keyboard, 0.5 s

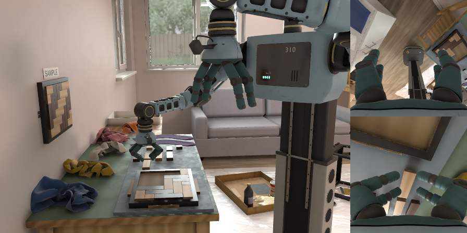R -132 438 1225, 0 100 -1, -95 0 -30, 28, tips 19 -22 109, 19 22 109, -19 23 109, -19 -22 109. L 100 95 661, 0 100 0, -66 0 75, 112, tips 19 66 131, 19 -66 131, -19 -66 131, -19 66 131. Camera 491, 0 20 98, 100 2 0

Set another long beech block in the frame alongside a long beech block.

R> a3 f6 w23 e8
